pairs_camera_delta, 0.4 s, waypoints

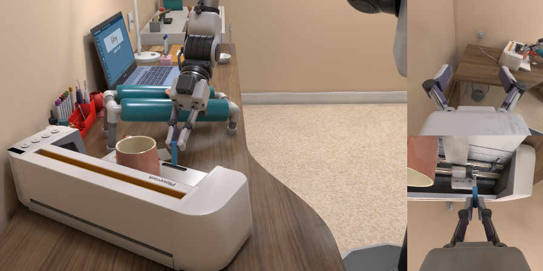R -54 10 846, -23 90 -38, 95 13 -27, 10. L 425 108 374, -100 9 4, -2 -52 86, 96. Camera 531, -2 -90 -43

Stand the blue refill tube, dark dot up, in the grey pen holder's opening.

R: position x=-14 y=+17 z=-25 rotation rx=+6.4 ry=+1.9 rz=-2.5 grip=-10 | L: position x=+1 y=-1 z=+0 rotation rx=+0.0 ry=+0.0 rz=+0.1
